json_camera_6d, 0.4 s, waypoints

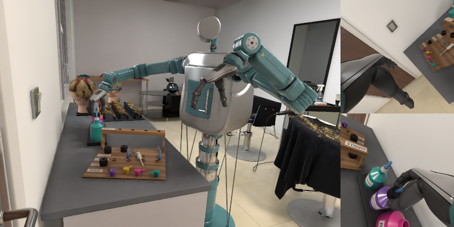R -421 -1 1281, -6 97 25, -63 16 -76, 44, tips 16 17 124, 24 76 125, 7 76 126. L 131 -31 736, -6 97 24, 93 -3 36, 96, tips 15 12 123, 21 -106 124, 4 -106 125. Base. Camera 476, 6 -97 -24
{"right": {"position": [-0.421, -0.001, 1.281], "rotation": [0.776, 0.199, -0.599, -0.628, 0.156, -0.762], "gripper": 0.044, "thumb": [0.016, 0.017, 0.124], "index": [0.024, 0.076, 0.125], "middle": [0.007, 0.076, 0.126]}, "left": {"position": [0.131, -0.031, 0.736], "rotation": [-0.359, -0.242, 0.901, 0.932, -0.034, 0.362], "gripper": 0.096, "thumb": [0.015, 0.012, 0.123], "index": [0.021, -0.106, 0.124], "middle": [0.004, -0.106, 0.125]}, "base": [0.000, 0.000, 0.000]}

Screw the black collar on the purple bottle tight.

{"right": {"position": [-0.422, -0.002, 1.281], "rotation": [0.979, 0.103, -0.174, -0.194, 0.226, -0.955], "gripper": 0.032, "thumb": [0.015, 0.024, 0.124], "index": [0.024, 0.071, 0.125], "middle": [0.007, 0.070, 0.126]}, "left": {"position": [0.131, -0.031, 0.736], "rotation": [-0.359, -0.242, 0.901, 0.932, -0.035, 0.362], "gripper": 0.096, "thumb": [0.015, 0.012, 0.123], "index": [0.021, -0.106, 0.124], "middle": [0.004, -0.106, 0.125]}, "base": [0.000, 0.000, 0.000]}
